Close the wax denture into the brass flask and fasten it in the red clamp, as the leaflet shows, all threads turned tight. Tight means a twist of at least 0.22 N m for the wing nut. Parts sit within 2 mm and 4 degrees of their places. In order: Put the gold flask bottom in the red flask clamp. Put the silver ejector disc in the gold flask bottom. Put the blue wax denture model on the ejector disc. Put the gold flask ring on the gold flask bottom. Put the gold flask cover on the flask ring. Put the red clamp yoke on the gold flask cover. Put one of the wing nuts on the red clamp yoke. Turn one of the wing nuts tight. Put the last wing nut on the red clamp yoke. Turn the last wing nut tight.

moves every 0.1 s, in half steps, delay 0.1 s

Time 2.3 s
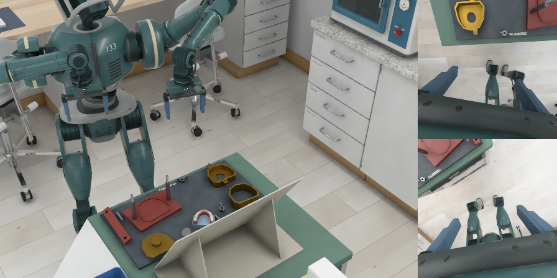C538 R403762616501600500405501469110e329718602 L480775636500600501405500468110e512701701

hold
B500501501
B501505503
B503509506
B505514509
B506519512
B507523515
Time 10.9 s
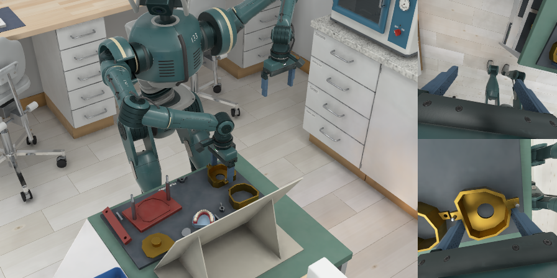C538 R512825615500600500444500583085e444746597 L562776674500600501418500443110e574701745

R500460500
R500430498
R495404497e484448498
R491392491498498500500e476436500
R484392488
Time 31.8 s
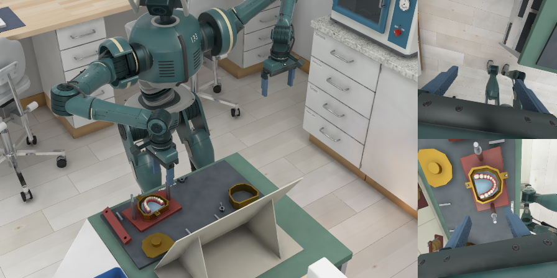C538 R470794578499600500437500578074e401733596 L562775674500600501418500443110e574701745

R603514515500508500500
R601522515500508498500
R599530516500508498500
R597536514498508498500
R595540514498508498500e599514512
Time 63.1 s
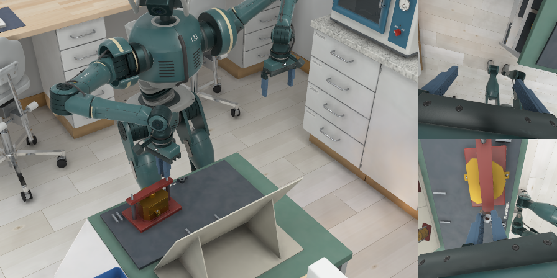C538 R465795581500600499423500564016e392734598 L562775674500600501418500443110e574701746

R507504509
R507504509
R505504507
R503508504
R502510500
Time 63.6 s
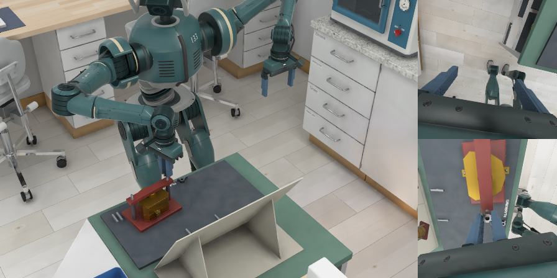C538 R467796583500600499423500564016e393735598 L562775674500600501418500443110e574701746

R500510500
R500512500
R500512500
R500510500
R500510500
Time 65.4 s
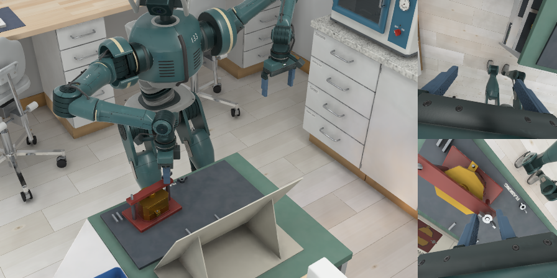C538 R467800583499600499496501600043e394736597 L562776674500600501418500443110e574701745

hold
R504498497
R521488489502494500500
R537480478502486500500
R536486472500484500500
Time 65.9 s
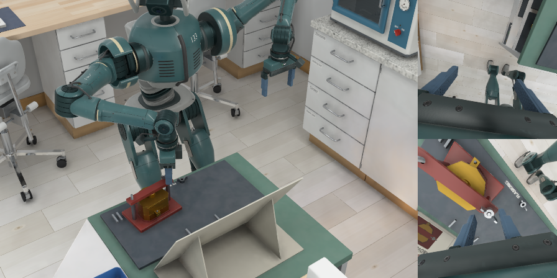C538 R471798580500600500491500600044e398735596 L562775674500600501418500443110e574701745

R526496468500484500500e533494493
R507500465500484500500e516494498
R490500463500484498500
R473500470500484500500
R461500482500484500500
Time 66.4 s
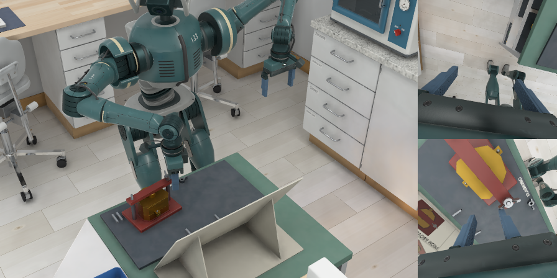C538 R472798572500600501475499597044e401734596 L562776674500600501418500443110e574701746

R459500496498484500500
R461500512498482500500
R474502526500482500500
R487502534502484500500
R504502540502484502500
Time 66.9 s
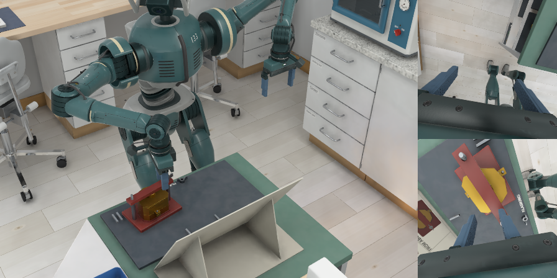C538 R464798575500600500460500592043e392736598 L562775674500600501418500443110e574701746

R520500540500484502500
R537500533500484500500
R546500524502484500500
R548500507502484500500
R543500490500484500500
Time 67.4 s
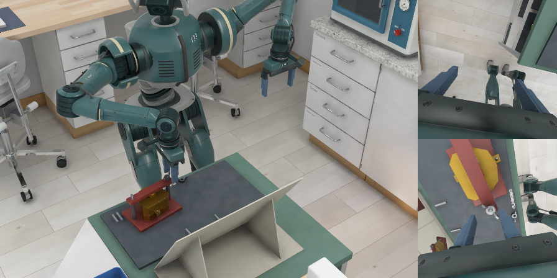C538 R473798582499600500447500585044e400735596 L562775674500600501418500443110e574701745

R529500476500484498500
R515500465500484498500e518496497
R498500462500484500500
R483500464500484500500
R468502472500484500500
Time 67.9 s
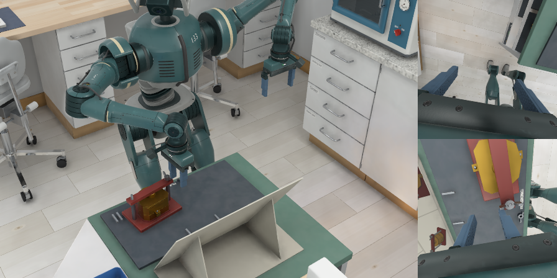C538 R475798574500600501434499575044e404735595 L562776674500600501418500443110e574701746

R461502483498484500500
R462502502500482500500
R468500517500484500500
R480500531500484500500
R492500542500484500500
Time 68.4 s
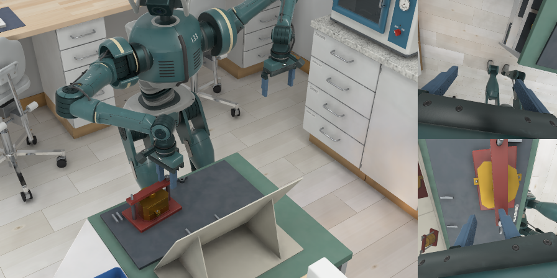C538 R467798576500600500423500564043e395736597 L562775674500600501418500443110e574701746

R509500545500484502500
R525500543500484502500
R538500535502484500500
R541500520502484500500
R538500500500484500500e539492492
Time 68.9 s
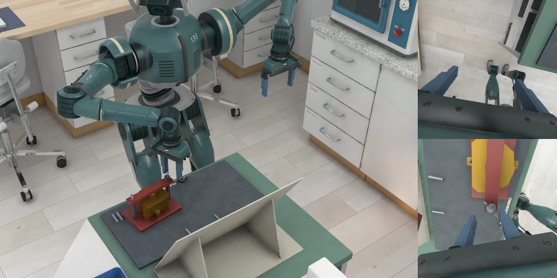C538 R473798585500600500414500551044e400736596 L562775674500600501418500443110e574701746

R534500485500484500500e535494493
R522500470500484498500e522496497
R508500460500482498500e512500498
R492500459500482500500
R478500463500484500500
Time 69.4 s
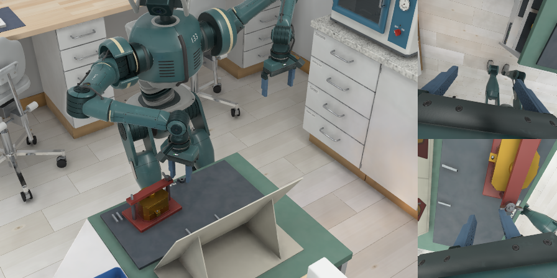C538 R478798578500600500407500537044e405735595 L562775674500600501418500443110e574701746

R468502476498484500500
R464502491498484500500
R465500511500484500500
R470500527500484500500
R481500539500484500500
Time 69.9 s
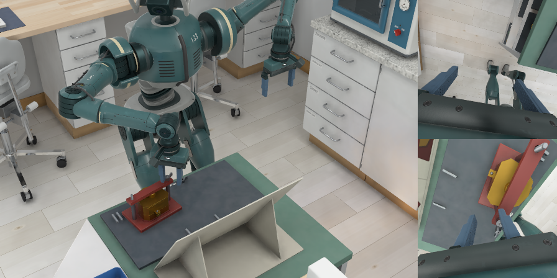C538 R469798577500600500403500522043e397736596 L562776674500600501418500443110e574701745

R495502549500484502500
R511500549502484502500
R523500543502484500500
R532500526500484500500
R536502511500484500500
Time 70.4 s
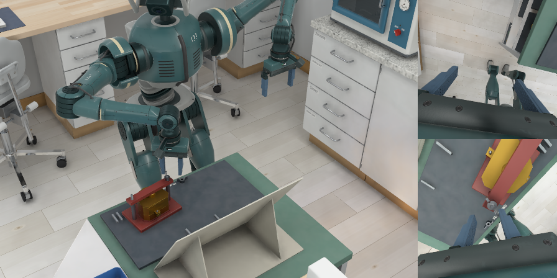C538 R471799588500600500400500508044e397736596 L562775674500600501418500443110e574701745

R535500491502484500500
R531500475500484500500
R519500463500484500500
R504500459500484498500
R488500461500484498500e496498501
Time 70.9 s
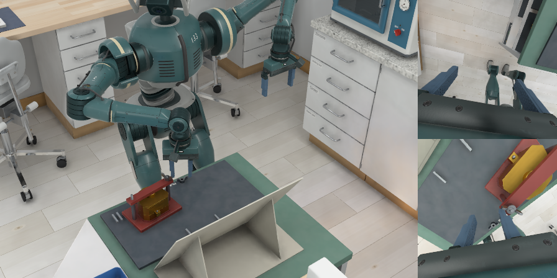C538 R478799582500600500400500491044e405736594 L562775674500600501418500443110e574701746

R477502469500482500500
R467500485500482500500
R462500502500484500500
R462500520498484500500
R469502535500484500500
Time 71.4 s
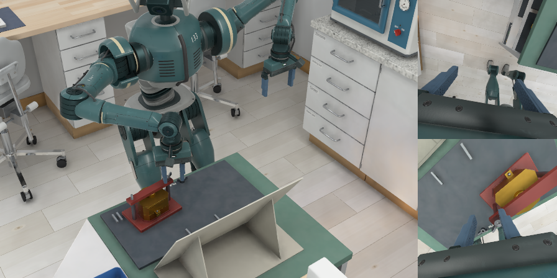C538 R470799580500600500403500475044e397737596 L562776674500600501418500443110e574701745

R480502545500484502500
R491500546500486502500
R493500509500490500500
R494500471
R496500470
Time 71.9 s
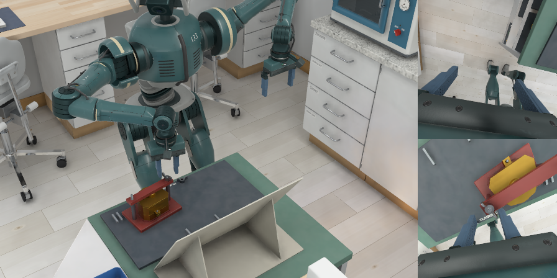C538 R467799584500600500406500465044e393737597 L562775674500600501418500443110e574701745

hold
hold
hold
hold
hold
R500504500500492500500
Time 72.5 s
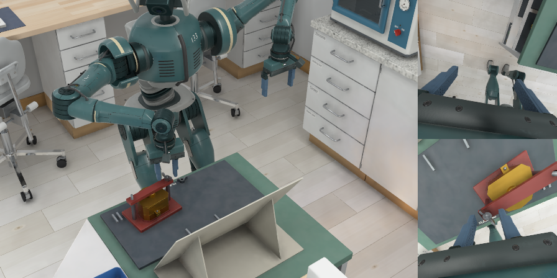C538 R467799583500600500406500465044e394737597 L562775674500600501418500443110e574701745

R500508500500484500500
R500510500500480500500
R500510500500480500500
R500506500500488500500
hold
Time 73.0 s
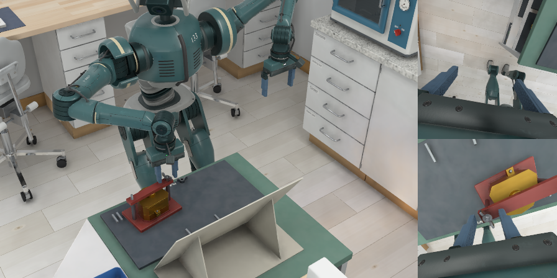C538 R467801583500600500412500452044e394738597 L562775674500600501418500443110e574701745

hold
R500500500500500500460
R500500500500500500460
R500500500500500500460
R500500500500500500466
hold
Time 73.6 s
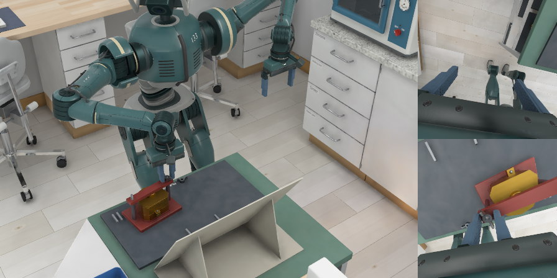C538 R467801583500600500413500451017e394738597 L562775674500600501418500443110e574701745

hold
R500500500500506500500
R500500500500538500500e504494499
R500500500500572500500
R500500500500588500500
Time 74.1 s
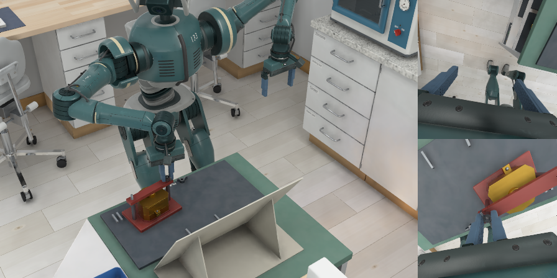C538 R467801583500600500402500478016e394738597 L562775674500600501418500443110e574700745

R500500500500590500500
R500500500500590500500e500490502
R500500500500592500500
R500500500500592500500
R500498500498590502500
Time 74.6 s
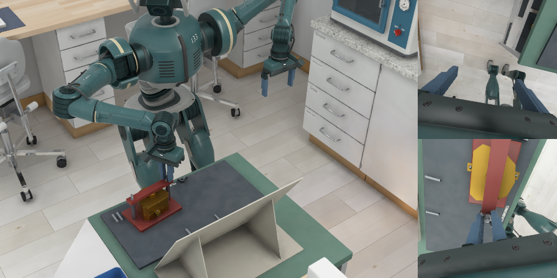C538 R467801583500600500420500560016e394737597 L562775674500600501418500443110e574701746

R500498500498590502500
R500498500500588500500
R500498500500576500500
R500498500500560500500e502494500
R500500500500536500500
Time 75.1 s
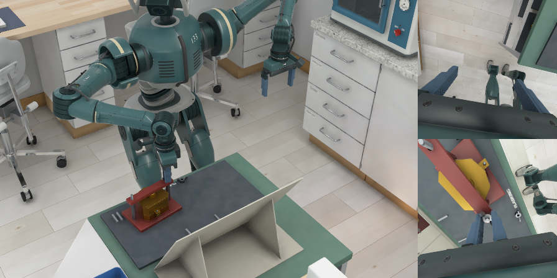C538 R467801583500600500479500598016e394737597 L562775674500600501418500443110e574701746

hold
R500500500500506500500
hold
hold
R500500500500504500511
hold
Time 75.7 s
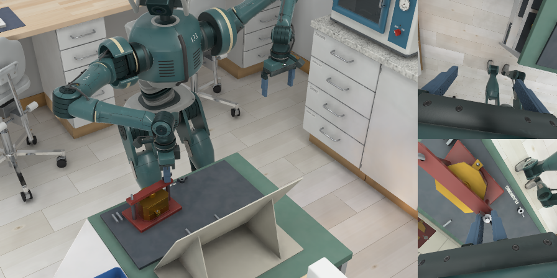C538 R467801583500600500484500599017e394736597 L562775674500600501418500443110e574701745

hold
hold
R500496500
R500484500
R500470500500500500503
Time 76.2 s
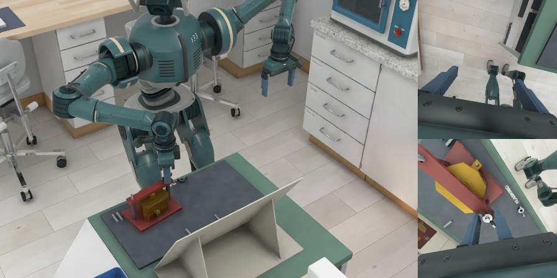C538 R467800583500600500485500599027e394736597 L562775674500600501418500443110e574701745

R503458506
R506456515
R511470531500502502500
R517492546500506502500
R523522559500508500500
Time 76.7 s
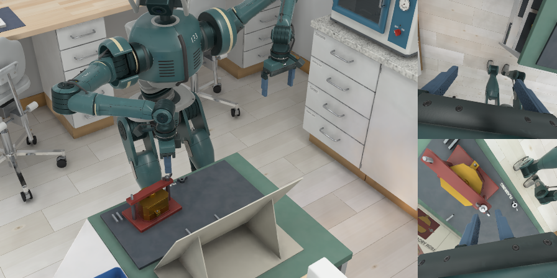C538 R469791588500600500487500599030e395733597 L562775674500600501418500443110e574701745

R526548565500508500500e525504492
R523568563500510500500
R520576556500510500500
R517580546500510500500
R513578536500508498500
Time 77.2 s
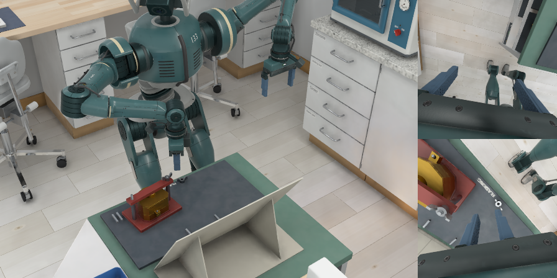C538 R475807604499600500495500600030e404738595 L562775674500600501418500443110e574701746

R508560525502506498500
R504540516
R503518506
R500506502
hold
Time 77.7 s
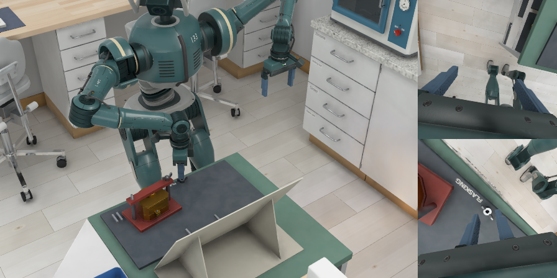C538 R477819609500600500499500600030e407742594 L562775674500600501418500443110e574701746

hold
hold
R502510498
R502522498
R502528500e510508499
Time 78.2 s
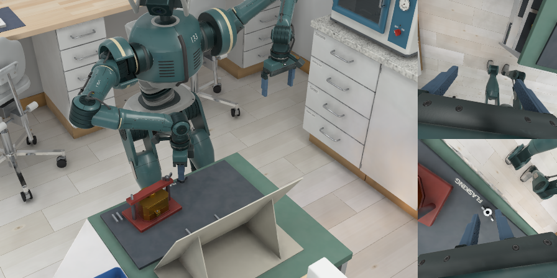C538 R477822608500600500499500600030e407744594 L562775674500600501418500443110e574701746

R500528500e508508499
R500520500e506504499
R500514500e504504499
hold
hold
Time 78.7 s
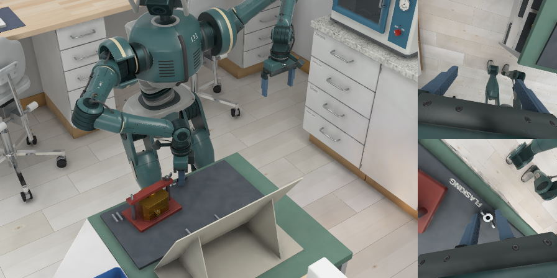C538 R477827608500600500499500600030e409745593 L562776674500600501418500443110e574701745

R500498500500500500470
hold
hold
hold
hold
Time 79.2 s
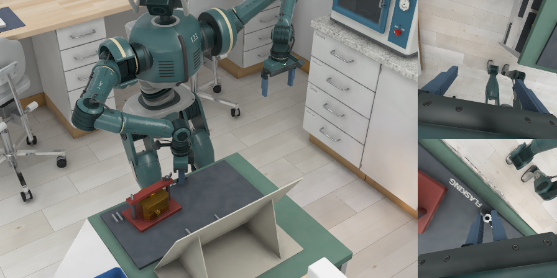C538 R477827608500600500499500600016e409745593 L562775674500600501418500443110e574701745

hold
R500498500
R500484500
R500466498
R495442493498494500500
R490422487500486500500
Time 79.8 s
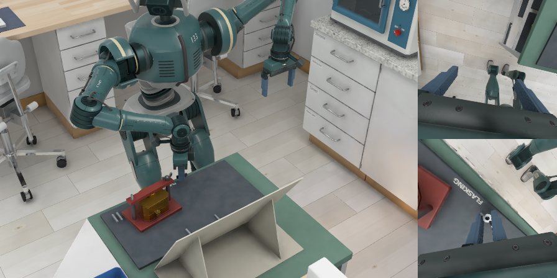C538 R477819608500600500498500600016e407742594 L562775674500600501418500443110e574701746

R482412474500478500500
R472414462500470502500
R462424449500466502500
R454436436500464500500
R449450429500464500500
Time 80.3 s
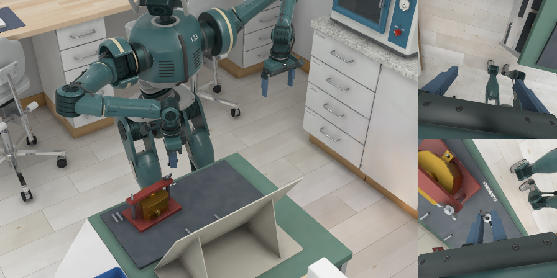C538 R468797596500600500470500595016e393735598 L562775674500600501418500443110e574701746

R445462425500466502500e454490519
R442472422500464502500
R442480420500464500500
R439490418500464500500
R440500420498466500500
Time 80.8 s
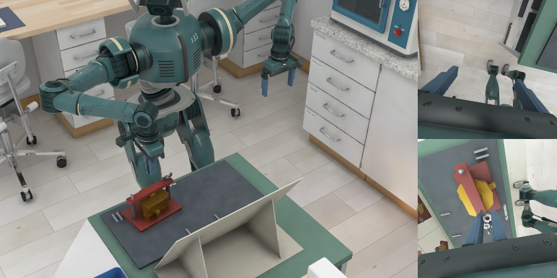C538 R451790575500600501440500580016e382735602 L562775674500600501418500443110e574701746

R442508424498466500500
R447514431500470500500
R462520449500480502500
R479520469498490500500
R492512487498496500500
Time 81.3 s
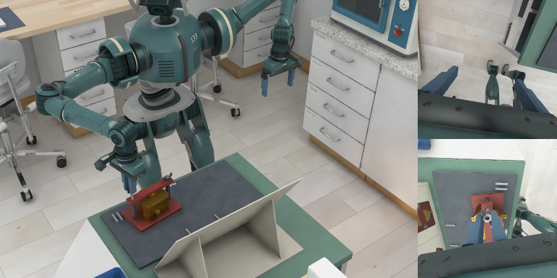C538 R439794559500600500424500565016e379738603 L562775674500600501418500443110e574701746

R497504496
hold
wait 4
R502500502
hold
hold
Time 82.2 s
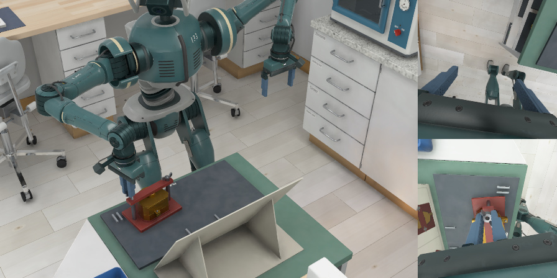C538 R439795558500600500424500565016e379738603 L562775674500600501418500443110e574701745

hold
R500500502
R503500506
R505502509
R505504509
R505504509
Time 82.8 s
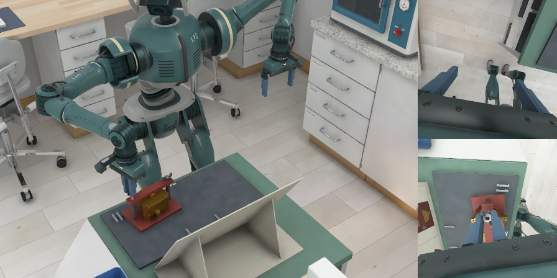C538 R440795560500600500424500565016e379738603 L562775674500600501418500443110e574701745

R503506508
R500508502
R500510500
R500512500
R500512500
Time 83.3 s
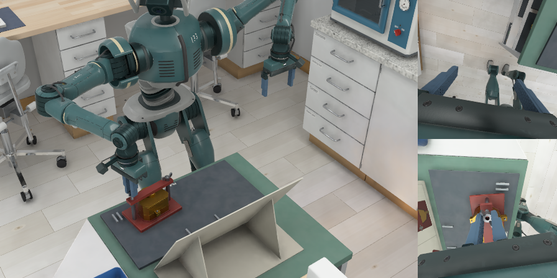C538 R441797561500600500424500565016e379739603 L562775674500600501418500443110e574701745

R500514502
R500510502
hold
hold
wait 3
R500500502500546500500e502492500
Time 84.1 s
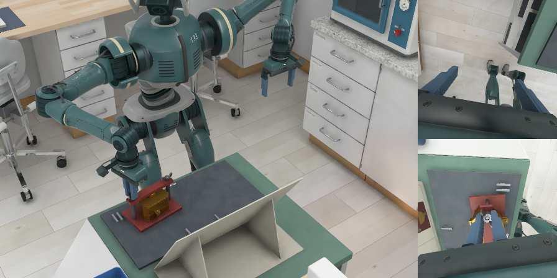C538 R441799561500600499424500565016e379740603 L562775674500600501418500443110e574701745

R500500502500592500500
R502500502500610500500
R500500502500602500528
R500500502500562500500
R500498502500524500500
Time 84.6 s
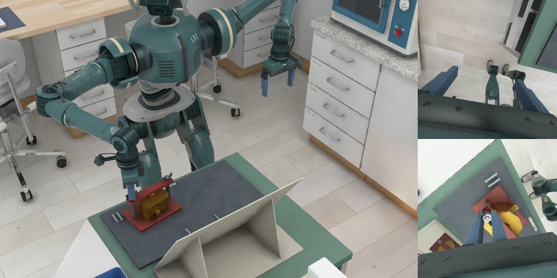C538 R441800561499600500492500600022e379739603 L562775674500600501418500443110e574701745

hold
hold
hold
R504498497500498500500
R520492487500492500500
